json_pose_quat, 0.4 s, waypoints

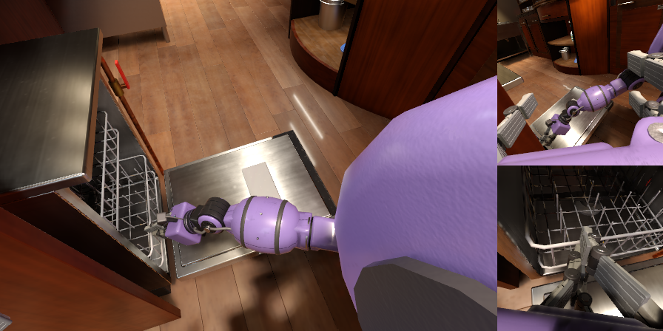R 641 401 287, 30 73 -61, 92 -39 0, 0. L 318 366 754, 68 -72 -14, -72 -69 6, 128. Camera 272 197 1011, 58 -14 -80, -29 -96 -4
{"right": {"position": [0.641, 0.401, 0.287], "rotation": [0.245, -0.747, -0.497, -0.366], "gripper": 0.000}, "left": {"position": [0.318, 0.366, 0.754], "rotation": [0.280, 0.701, -0.280, 0.593], "gripper": 0.128}}

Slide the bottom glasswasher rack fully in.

{"right": {"position": [0.641, 0.432, 0.288], "rotation": [0.243, -0.748, -0.496, -0.367]}}
